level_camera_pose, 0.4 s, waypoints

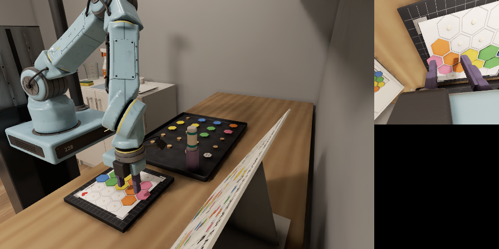R -136 355 443, 1 100 0, -88 0 48, 43. Base. Camera 1184, -1 39 92, 100 2 0
R466589361501600500412500548043 B500500500

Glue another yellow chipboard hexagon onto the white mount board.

R473585396501600500412501548043
